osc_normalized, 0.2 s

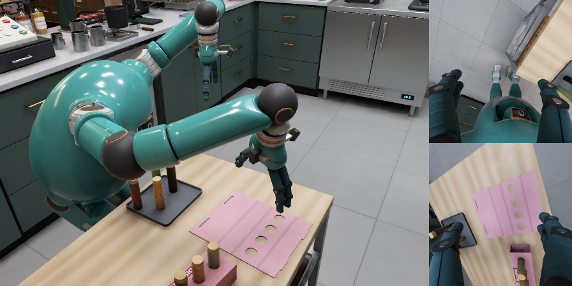R 545 -371 995, -10 26 -96, 70 -67 -25, 126, tips 0 -75 146, 12 74 147, -12 74 147. L 365 72 1042, 0 0 -100, 0 -100 0, 126, tips 0 75 145, 12 -74 147, -12 -74 147. Base. Camera 540 -1023 1491, -13 85 -52, 99 13 -3

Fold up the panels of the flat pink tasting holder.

[0.048, 0.020, -0.009, -0.053, -0.050, 0.263, -1.00, 0.000, 0.000, 0.000, 0.000, 0.000, 0.000, 0.000, 0.000, 0.000, 0.000, 0.000, 0.000, 0.000, 0.000, 0.000, -1.00, 0.000, 0.000, 0.000, 0.000, 0.000, 0.000, 0.000, 0.000, 0.000, 0.000, 0.000, 0.000]
